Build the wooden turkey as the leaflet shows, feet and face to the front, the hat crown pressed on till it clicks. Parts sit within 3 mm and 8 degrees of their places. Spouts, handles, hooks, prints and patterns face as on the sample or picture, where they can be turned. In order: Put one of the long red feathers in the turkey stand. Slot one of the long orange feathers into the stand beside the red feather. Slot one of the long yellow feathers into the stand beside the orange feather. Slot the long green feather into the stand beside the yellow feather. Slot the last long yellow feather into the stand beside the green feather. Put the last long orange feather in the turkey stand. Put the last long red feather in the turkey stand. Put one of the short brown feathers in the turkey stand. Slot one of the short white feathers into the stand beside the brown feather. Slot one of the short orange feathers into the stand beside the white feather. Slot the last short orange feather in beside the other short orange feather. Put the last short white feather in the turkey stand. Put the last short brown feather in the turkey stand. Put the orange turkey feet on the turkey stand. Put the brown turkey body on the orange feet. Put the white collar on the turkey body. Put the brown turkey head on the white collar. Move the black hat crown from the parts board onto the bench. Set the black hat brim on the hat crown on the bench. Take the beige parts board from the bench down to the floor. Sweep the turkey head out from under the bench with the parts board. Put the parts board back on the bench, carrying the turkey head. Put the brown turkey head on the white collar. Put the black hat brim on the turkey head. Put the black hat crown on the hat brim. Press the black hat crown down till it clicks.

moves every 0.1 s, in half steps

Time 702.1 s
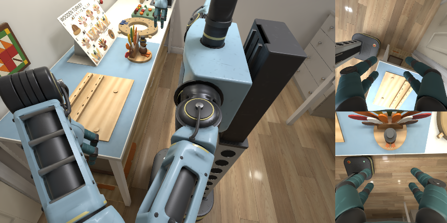C549 R501610515499600501515499599081t518451631i519549631m481548631r481452631e572546482 L456607302500600500402500478058t519537631i519463631m481463631r481536631e504576246

B440500501
B438500501
B440500500
B447500500
B457500500
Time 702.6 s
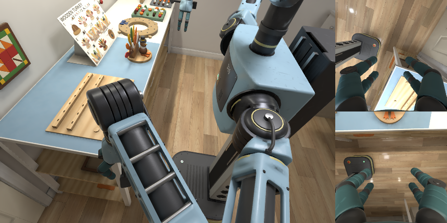C549 R530610511499600501515499599081t518451631i519549631m481548631r481452631e602546478 L486607298500600500403500478058t519537631i519463631m481463631r481536631e534576242

B470500500
B485500500
hold
hold
hold
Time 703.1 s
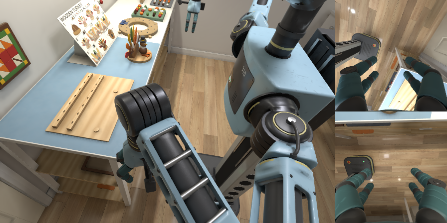C549 R540610510499600501515499599081t518451631i519549631m481548631r481452631e610546477 L495607297500600500403500478058t519537631i519463631m481463631r481536631e542576241

hold
hold
hold
hold
hold
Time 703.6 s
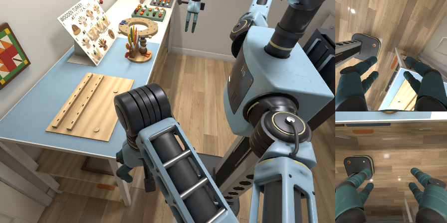C549 R540610510499600501515499599081t518451631i519549631m481548631r481452631e610546477 L496607297500600500403500478058t519537631i519463631m481463631r481536631e542576241

B499500500
B492500500
B481500500
B469500500
B458500500
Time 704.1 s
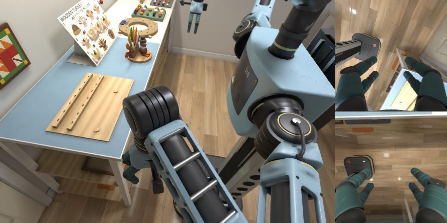C549 R544610509499600501515499599081t518451631i519549631m481548631r481452631e617546476 L499607296500600500403500478058t519537631i519463631m481463631r481536631e550576240

B448500500
B440500500
B435500500
B433500500
B433500500
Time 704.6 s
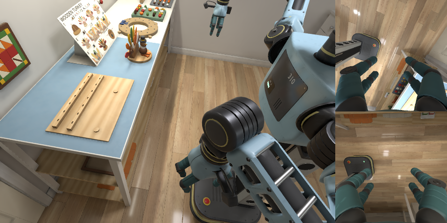C549 R578610505499600501515499599081t518451631i519549631m481548631r481452631e648546472 L534607292500600500403500478058t519537631i519463631m481463631r481536631e580576236

B435500500
B438500500
B445500500
B453500500
R498500499 L498500499 B463500500
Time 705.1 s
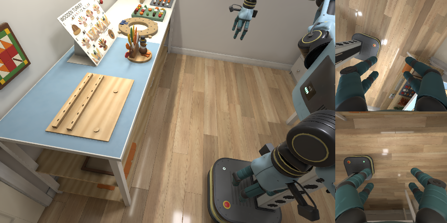C549 R607610501498600501515499599081t518451631i519549631m481548631r481452631e678546469 L563607288499600500403499478058t519537631i519463631m481463631r481536631e611576232

B474500500
B487500500
hold
hold
hold
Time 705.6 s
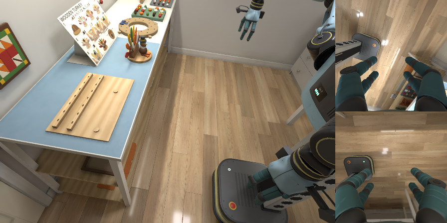C549 R615610500499600501515499599081t518451631i519549631m481548631r481452631e685546468 L571607287500600500403500478058t519537631i519463631m481463631r481536631e618576232

hold
hold
hold
hold
hold
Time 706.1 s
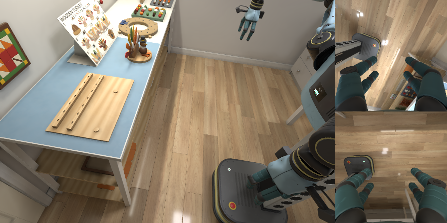C549 R616610500499600501515499599081t518451631i519549631m481548631r481452631e685546468 L571607287500600500403500478058t519537631i519463631m481463631r481536631e618576232

hold
hold
hold
hold
hold
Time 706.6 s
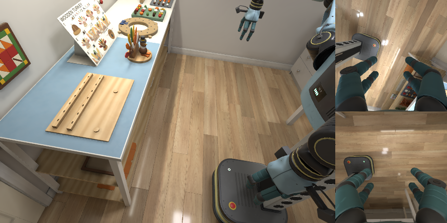C549 R615610500499600501515499599081t518451631i519549631m481548631r481452631e685546468 L571607287500600500403500478058t519537631i519463631m481463631r481536631e618576231

hold
hold
hold
hold
hold
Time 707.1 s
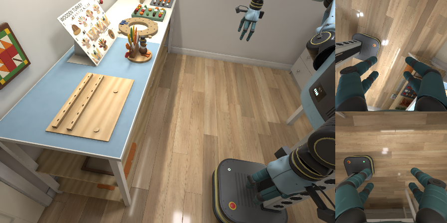C549 R615610500499600501515499599081t518451631i519549631m481548631r481452631e685546468 L571607287500600500403500478058t519537631i519463631m481463631r481536631e618576231

hold
hold
hold
hold
hold
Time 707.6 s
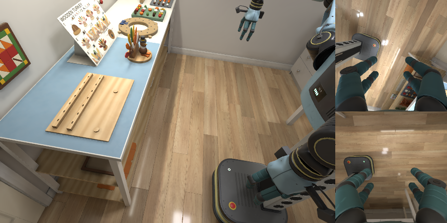C549 R615610500499600501515499599081t518451631i519549631m481548631r481452631e685546468 L571607287500600500403500478058t519537631i519463631m481463631r481536631e618576231

done
